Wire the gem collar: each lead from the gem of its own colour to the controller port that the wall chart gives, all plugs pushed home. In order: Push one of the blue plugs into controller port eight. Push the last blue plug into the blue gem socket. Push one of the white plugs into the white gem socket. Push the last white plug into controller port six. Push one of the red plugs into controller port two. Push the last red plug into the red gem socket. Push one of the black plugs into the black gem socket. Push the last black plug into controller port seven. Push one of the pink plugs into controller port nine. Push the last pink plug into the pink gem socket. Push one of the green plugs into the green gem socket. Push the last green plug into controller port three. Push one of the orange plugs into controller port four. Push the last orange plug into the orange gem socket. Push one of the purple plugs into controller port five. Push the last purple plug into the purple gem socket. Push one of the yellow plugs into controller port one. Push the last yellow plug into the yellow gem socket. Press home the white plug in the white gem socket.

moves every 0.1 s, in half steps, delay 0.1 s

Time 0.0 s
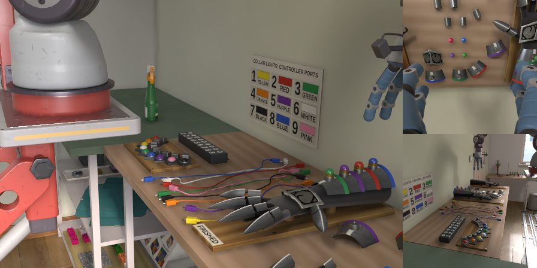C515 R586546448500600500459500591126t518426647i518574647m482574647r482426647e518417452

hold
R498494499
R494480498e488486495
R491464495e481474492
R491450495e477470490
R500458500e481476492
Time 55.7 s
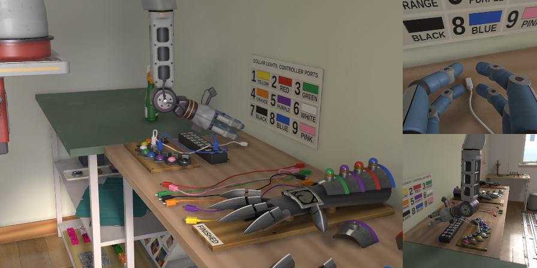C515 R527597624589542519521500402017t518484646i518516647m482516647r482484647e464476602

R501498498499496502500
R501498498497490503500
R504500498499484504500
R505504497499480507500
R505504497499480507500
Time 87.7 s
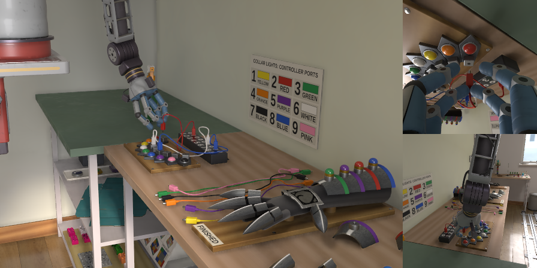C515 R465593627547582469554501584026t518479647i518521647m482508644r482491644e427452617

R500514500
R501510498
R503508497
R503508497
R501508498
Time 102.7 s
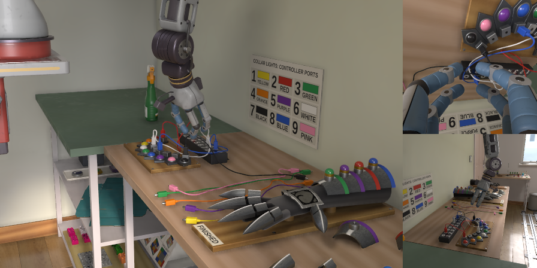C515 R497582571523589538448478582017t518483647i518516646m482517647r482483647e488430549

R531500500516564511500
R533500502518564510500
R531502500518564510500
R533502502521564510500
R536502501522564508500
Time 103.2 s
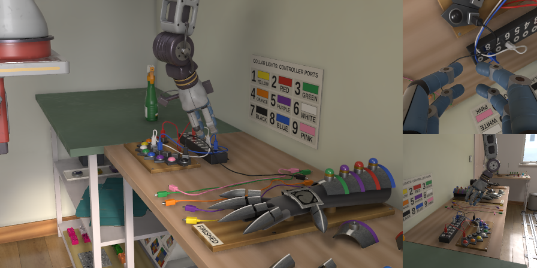C515 R505582571536586535504461592017t518483647i518516646m482516647r482483647e489433551

R536502501522562508500
R536504501523562507500
R536504501526562506500
R537504500527562505500
R538504498529560503500
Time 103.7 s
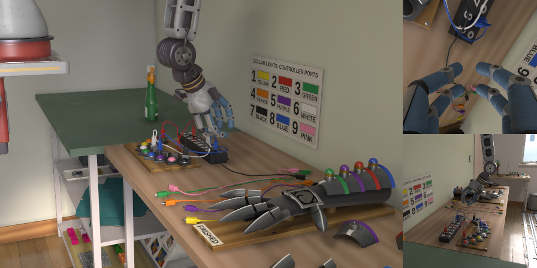C515 R515582571549582529553445564017t518483647i518516646m482516647r482483647e489436555

R540504500530560502500
R540506500530560502500
R539504497531560500500
R541504495533558499500
R539506494534558497500
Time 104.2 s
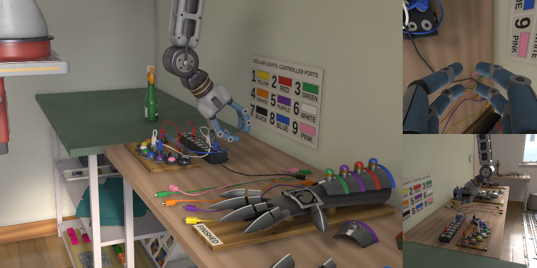C515 R526583570563575521575434511017t518483647i518516646m482516647r482483647e490441558

R539506494535558496500
R539504491536556494500
R540506490538556493500
R542508488538554493500
R539508488539554491500
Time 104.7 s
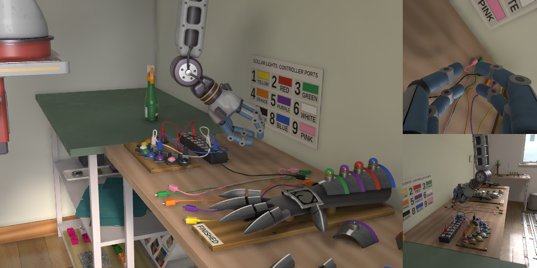C515 R537585567574566509562437453017t518483647i518516646m482516647r482483647e491448562

R540508487542552488500
R540510487543552487500
R540512484541550485500
R539514486543550484500
R540518484544548482500
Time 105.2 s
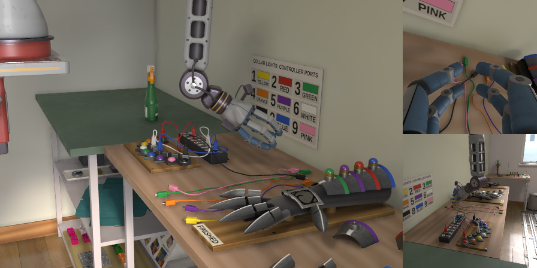C515 R548587563583555495522459412017t518483647i518516646m482516647r482483647e492457564

R538524483544546480500
R537528482544544480500
R533532483540540481500
R527532484534534482500
R520530488522522487500
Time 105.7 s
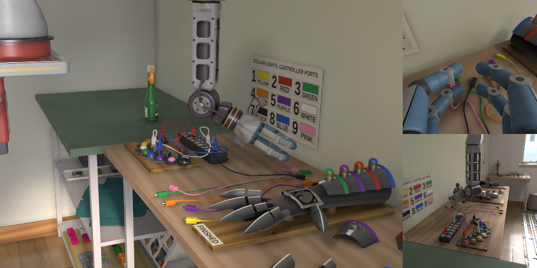C515 R557595558588544481482494402017t518483647i518516646m482516647r482483647e494472566

R514526493512512492500
R507514495
R501504498501502498500
hold
hold
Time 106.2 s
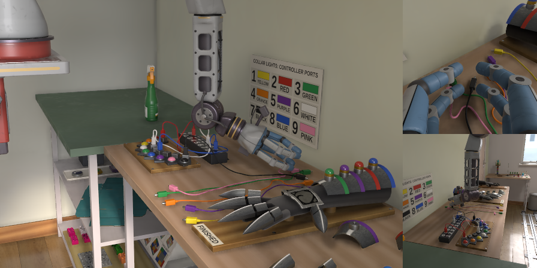C515 R559598557588542478476500403017t518483647i518516646m482516647r482483647e494477566

R507504498500506500500m500501500r500499500
R512508495500514500500
R518512494500524500500
R522514493500528500500
R521518494500526500500
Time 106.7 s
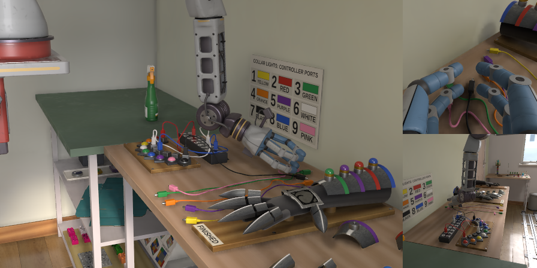C515 R563600555584542465462500408017t518483647i518516646m482517647r482483647e493481568

R515520495499522502500
R511516496500514500500
R507514495
hold
hold
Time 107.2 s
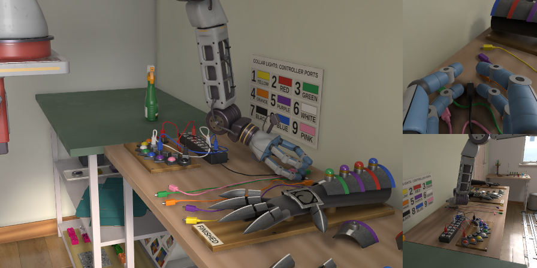C515 R565604553580542457452500412017t518483647i518516646m482517647r482483647e492486568

hold
hold
Rt500496500i500505501m500484494
Rr500503500
Ri500504500m500484493r500516494
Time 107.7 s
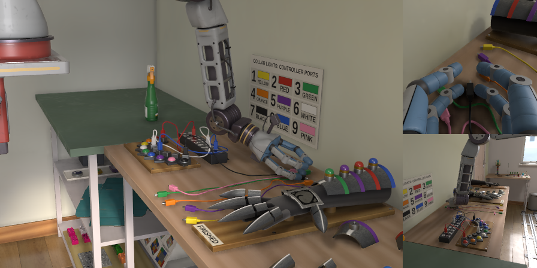C515 R565604553580542457452500412023t518480647i518520647m482507643r482483647e492486568

Rm500485492
Rm500485492
hold
hold
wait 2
R500498500499494502500
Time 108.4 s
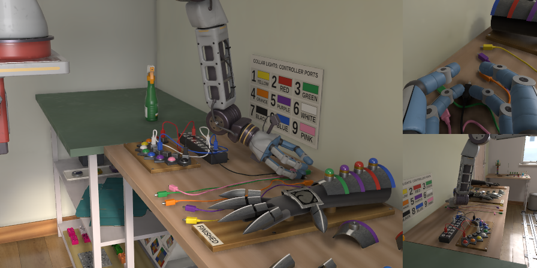C515 R565604554580542457452500412026t518479647i518521647m482506643r482484647e492486568

R500496500499486502500
R501494498500478500500
R503492497500474500500
R504492495500472500500
R504492495500472500500
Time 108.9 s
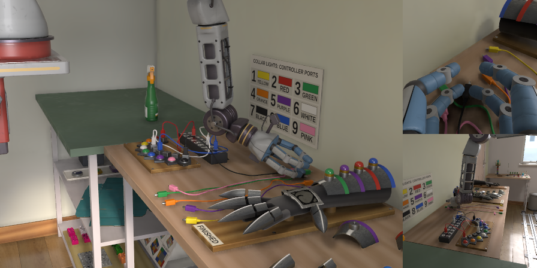C515 R565603554585543470467500406026t518479647i518521647m482506642r482484647e495482563

R504496495500472500500
R507496495500472500500
R508500494501472498500
R507502495501472498500
R505506497500474500500
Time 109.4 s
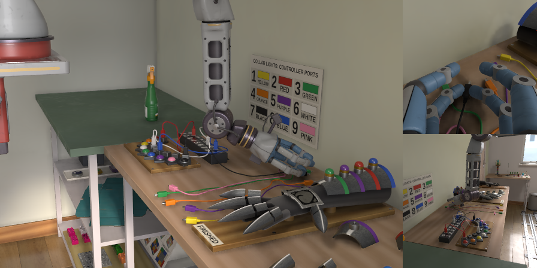C515 R567602553590542493492500400026t518479647i518521647m482506642r482484647e499481553

R505506497500476500500
R504508495
R503510497500494500500
hold
hold
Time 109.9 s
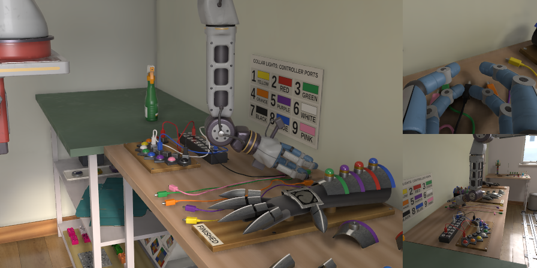C515 R568604553590542505505500400026t518479647i518521647m482506642r482484647e501483547

hold
Rt500502500i500498500m500508504r500501500
Rt500501500m500507504r500503500
Rt500505498i500494498m500501501r500508497
Rt500502500i500497500m500508501r500498499
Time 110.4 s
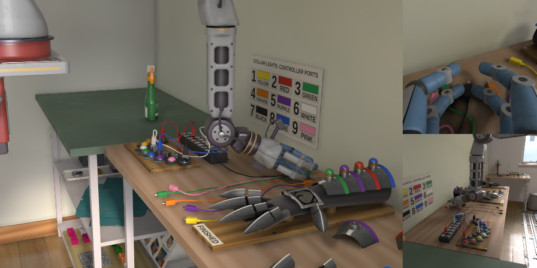C515 R568604553590542505505500400023t518481647i518520646m482511646r482485647e501483547

R497494500m500509501
R494486500m500509501r500495500
R487480500m500503500r500498500
R480478499m500499500
R476482498r500500501
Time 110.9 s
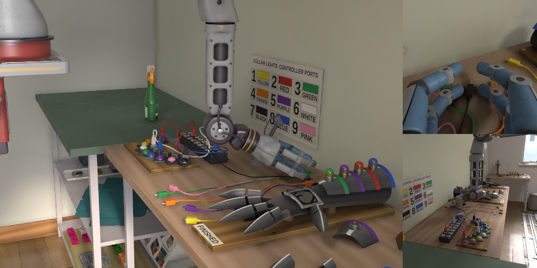C515 R566601553590542505505500400019t518482647i518517647m482520646r482482646e501479547

R476486498m500498500
R483490498
R487496500r500501500
hold
R497500500
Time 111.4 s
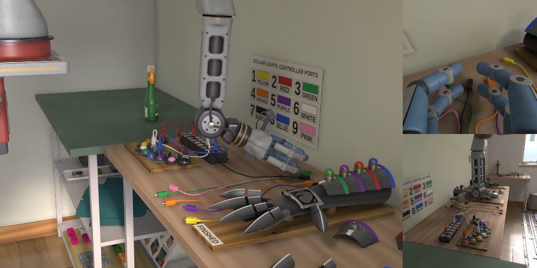C515 R561598552590542505505500400019t518482647i518517647m482517646r482482647e501476548

hold
hold
R506510502500508500500t500502500i500498500m500499500r500502500
R510518506500516500500t500501500i500499500
R511526509500520500500t500506498i500491497m500491497r500510497
R510528506500520500500t500501500i500499500m500499500r500502500
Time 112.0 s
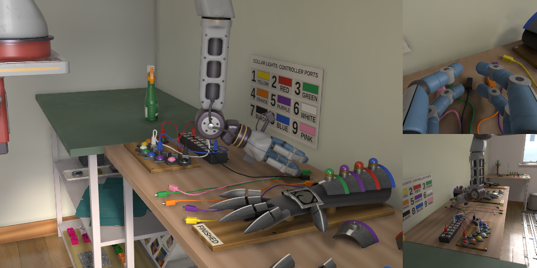C515 R563600553591542498498500400016t518484647i518516646m482516646r482484647e499480553

R507526504500512500500t500501500i500499500m500499500r500502499
R507518501t500506498i500492497m500492497r500509497
Rt500500501i500501501m500501501r500498501
Rt500499501m500502502
Rr500493502
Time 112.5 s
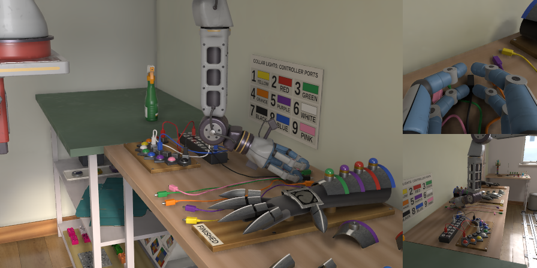C515 R564605553590542492491500400007t518488646i518511645m482511645r482491645e498484555

Rt500499500m500504502r500493502
Rm500505502r500494502
Rr500494502
Rm500506502
Rt500493500i500507500m500487495r500512496
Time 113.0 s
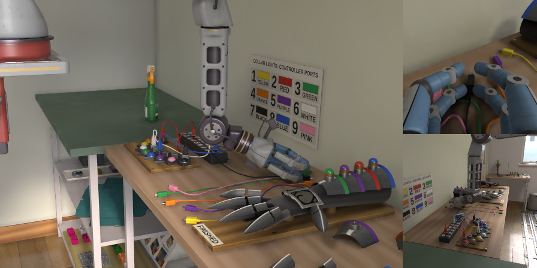C515 R564605553590542492491500400012t518486646i518514647m482512646r482487646e498484555

Rm500484492r500516492
Rm500485493r500515493
R498504499t500498500i500503500
Rr499511495
Rr499511495
Rr499511495
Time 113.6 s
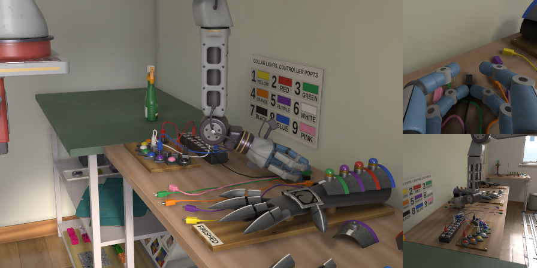C515 R564605554590542492491500400026t518479647i518521647m482507644r482491645e498484555

Rr499511495
Rr499511495
Rr499511495
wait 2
R497484500499500502500
R494460500499500504500
R489428507501498511500
R482406508503498518500
R474394512505496522500
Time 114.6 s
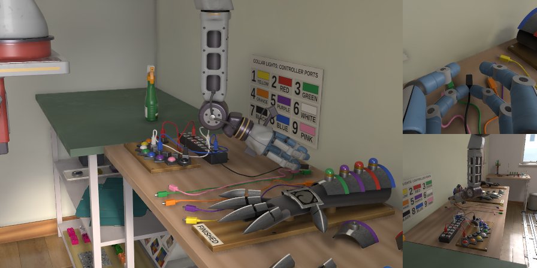C515 R562592555587549493492500400026t518479646i518521647m482507644r482491645e498467555

R466394513505494525500
R460394513506494526500
R457394513506494526500
R453396515506494526500
R452400517508494528500
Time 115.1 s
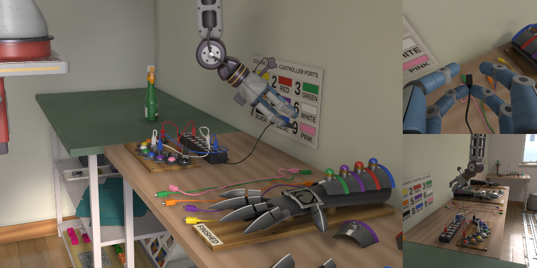C515 R551565558574567501496505400026t518479647i518521647m482507644r482491645e487429552

R448402518508492528500
R445404518508490528500
R439408525506490526500
R437414530505488528500
R432422539502484528500
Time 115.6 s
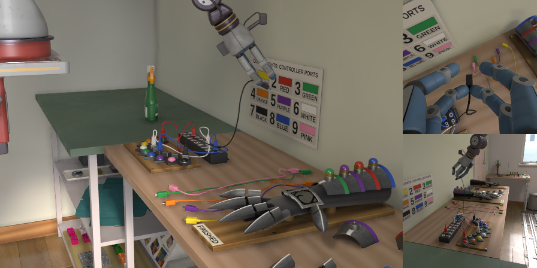C515 R536541565556582511503511401026t518479647i518521647m482507644r482491645e467401545

R427432543501482530500
R423450553500480531500
R424466558497478531500
R425486563494476532500
R431502562491476532500
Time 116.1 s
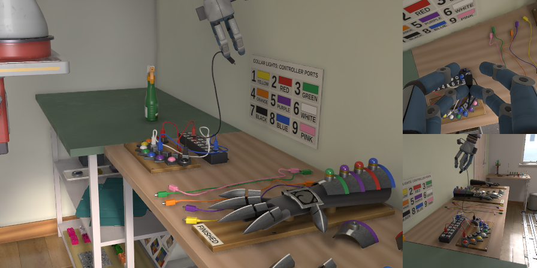C515 R515530579529594517518512402026t518479647i518521647m482507644r482491645e452390545

R439522559490478531500
R447538552488480532500
R457556545485482532500
R467570538484484534500
R478584529483488533500
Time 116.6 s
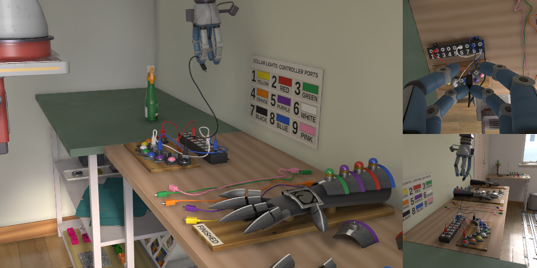C515 R502541591499600508532508405026t518479647i518521647m482507644r482491645e458399557

R488592524483490533500
R498600517481492531500
R508606515482492530500
R522606514484494525500
R538600517487496521500
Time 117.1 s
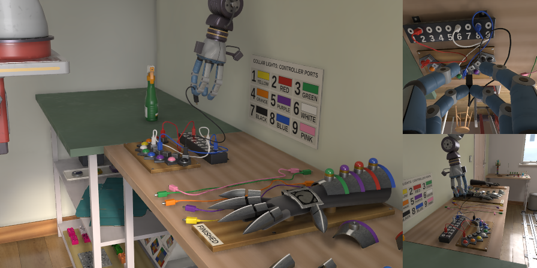C515 R501567596471595491537503407026t518479647i518521647m482507644r482491645e476428572

R560586525491498513500
R572570533495498506500
R552564531496496505500
R522564524495496506500
R501554514496496505500
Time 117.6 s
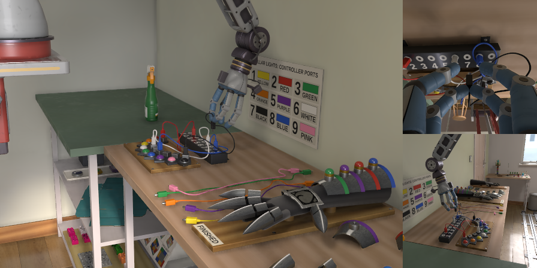C515 R513587602462591484540501408026t518479647i518521647m482507644r482491645e485458577

R496536505497498503500
R496516502
R499506502
hold
hold
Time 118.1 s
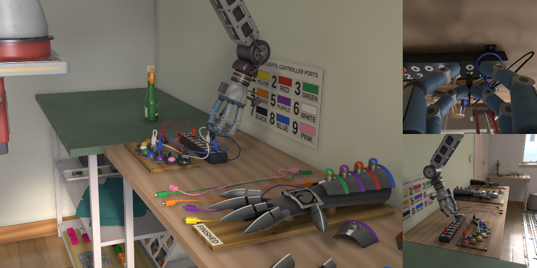C515 R513592603461591483541500409026t518479647i518521647m482507644r482491645e485464578

hold
hold
R498506499498500496500
R497512497497500495500
R497514497
R498512499
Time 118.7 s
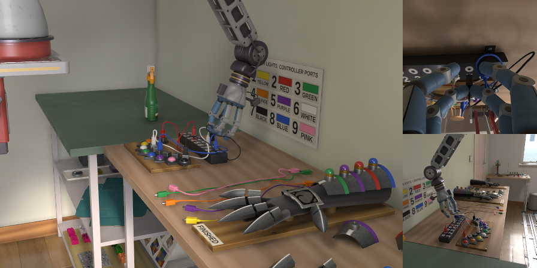C515 R512594602463591481541498409026t518479647i518521647m482507644r482491645e485464579

R500510500
R500510500
R500510500
R500512500
R498516499
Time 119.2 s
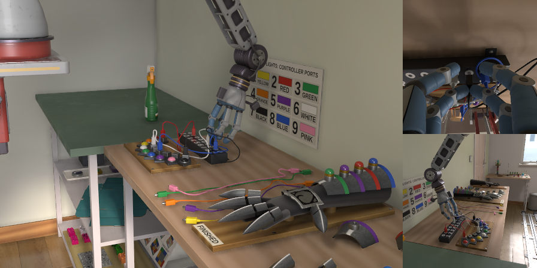C515 R512596603463591482541498409026t518479647i518521647m482507644r482491645e485466579

R497522497
R495524496
R494522495
hold
R494520495
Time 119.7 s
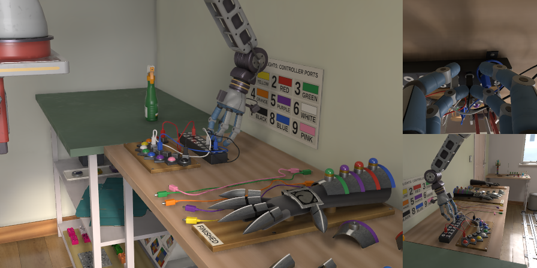C515 R512598603463591482540498409026t518479647i518521647m482507643r482491643e485468579

hold
hold
R495512496t500503500i500496500m500507503r500493503
R497504497t500502499i500497499m500504502r500496502
R497502497t500507498i500489497m500496500r500504500
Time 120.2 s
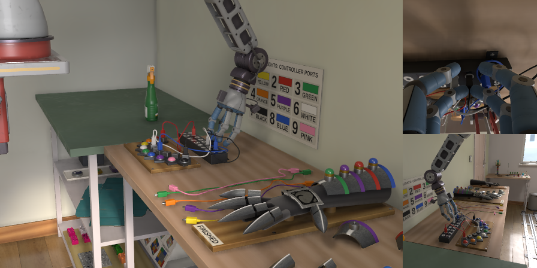C515 R512598602463591482540498409022t518481646i518519647m482510644r482488644e485468579

R498498499t500505498i500492497m500495499r500505499
R504484501501500496500t500504499i500494498m500495499r500506499
R511466502504500493500t500499502i500504502m500509502r500494502
R521444497510504485500t500498502m500512503r500492503
R529432491517508477500i500504502m500510502
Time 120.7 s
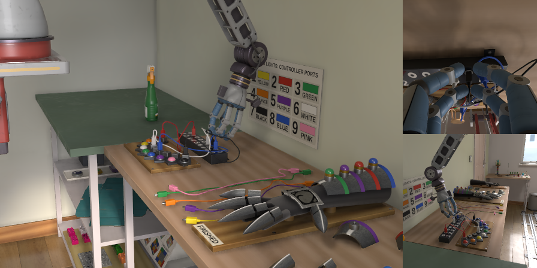C515 R515591603468594485539499408015t518484646i518515646m482514646r482486646e485459578

R533436480519512472500m500503501r500497501
R536452470519514469500
R538468462519514469500m500499500
R538482459517514467500
R538492459515514468500
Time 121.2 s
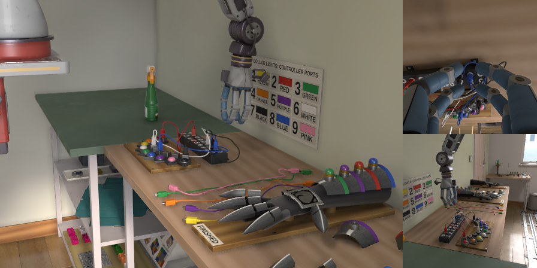C515 R525580595495600504529505404016t518484647i518516646m482517647r482483647e484437567

R537498460513514466500
R535502462513514466500
R534506460511512465500
R534508463510512464500
R534510463508512462500
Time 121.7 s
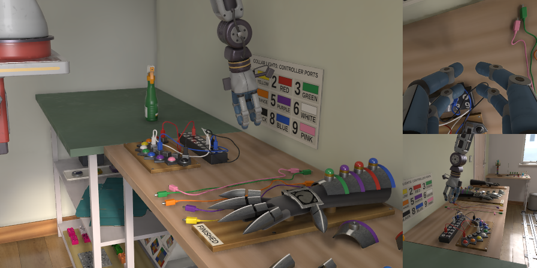C515 R535580585526596513519508402016t518484647i518516646m482517647r482483647e485433561

R533512462506510463500
R533514462504510461500
R533518465503510460500
R533520465501508462500
R531524464501508462500
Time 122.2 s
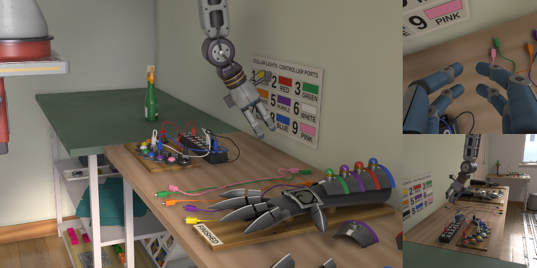C515 R544584575558581512513506401016t518484647i518516646m482517647r482483647e489440559

R533526465500508460500
R534532466498508462500
R534538469498508462500
R531544474499506465500
R526544482498504469500
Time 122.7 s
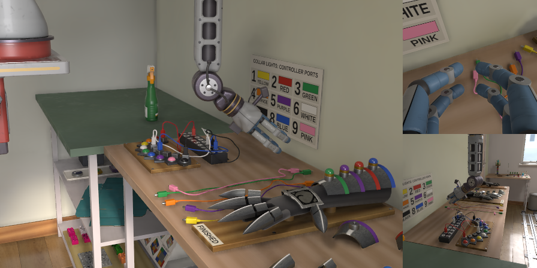C515 R553592566582557507508501400016t518484647i518516646m482517647r482483647e495461559

R519536490500502479500
R514528496500502487500
R507516498
hold
R500500500
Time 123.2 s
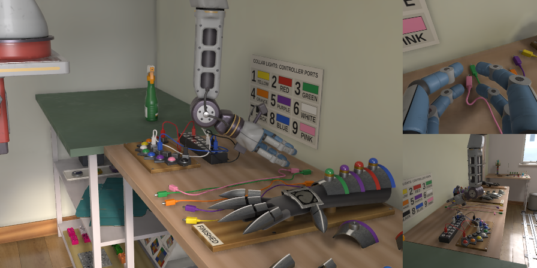C515 R557598565587548505506500400016t518484647i518516646m482517647r482483647e496473559

hold
Rt500502500i500499500m500498499r500503499
R506508502t500502499i500497499m500495498r500505498
R510518503t500506498i500491497m500490496r500511496
R513528503t500499500i500501500m500501500r500499500
R513528503t500503499i500496499m500497499r500503499
R510524503t500498501i500503502m500504502r500496502
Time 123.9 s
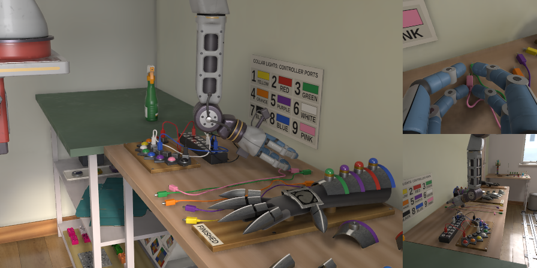C515 R559603565587548505506500400010t518487646i518512645m482512645r482489645e497478559

R506516502t500499501
hold
Rr500498501
Rm500502501r500497501
hold
Rm500503502
Rr500496502
R497502500
Rm500504502
Rr500496501
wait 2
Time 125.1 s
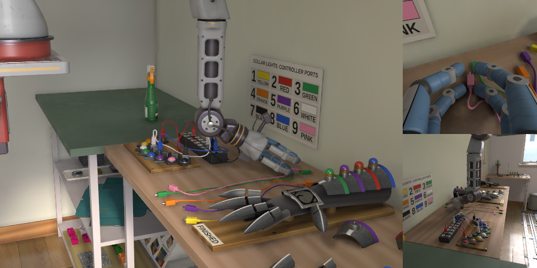C515 R560604566588548505506500400012t518486647i518514647m482513647r482485647e497479559

Rt500493500i500507500m500484493r500516493
hold
Ri500506500
hold
hold
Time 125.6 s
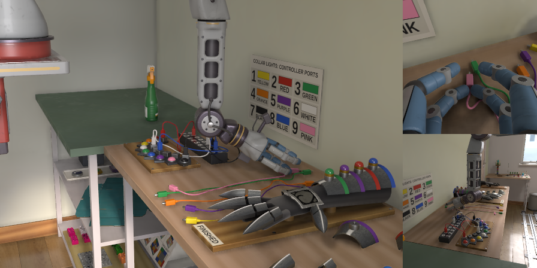C515 R560605566587548505506500400026t518479647i518521647m482508645r482491644e497480559

hold
hold
Rm499490496
Rm499490496
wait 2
R497482500
R497458500502500504500
R500424503504502514500
R502404501506504524500
R499392504510506532500
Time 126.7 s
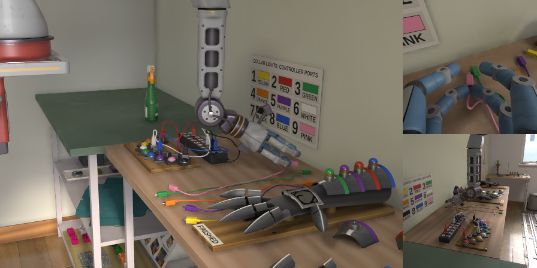C515 R559594566584554506505502400026t518479647i518521647m482508645r482491644e496462558

R499392504511506536500
R498396509511506536500
R498400511511506536500
R496406517513504537500
R492412522513504537500
